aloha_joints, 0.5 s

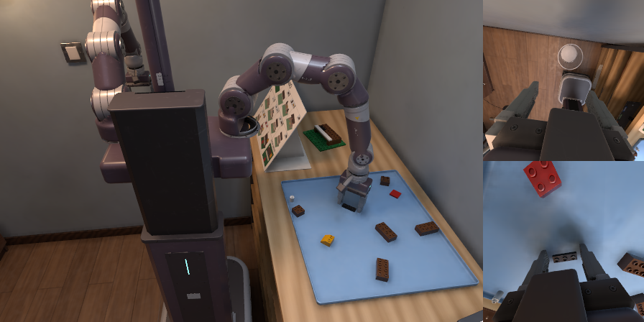R joints 103 47 38 79 1 16 -66, -26 -565 18, 0 0 -100, -61 -79 0, 62. L joints 5 31 19 92 0 37 -5, 477 225 197, 0 0 -100, 0 -100 0, 94. Torso joints 803. Base. Camera -866 -194 886, 79 0 -62, -3 -100 -4
[0.090, 0.548, 0.335, 1.611, 0.001, 0.648, -0.091, 1.00, 1.800, 0.824, 0.657, 1.386, 0.009, 0.275, -1.152, 0.65, 0.803, 0.000, 0.000, 0.000]

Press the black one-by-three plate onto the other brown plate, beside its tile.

[0.090, 0.548, 0.335, 1.611, 0.000, 0.648, -0.090, 1.00, 1.798, 0.823, 0.657, 1.387, 0.004, 0.276, -1.136, 0.39, 0.803, 0.000, 0.000, 0.000]
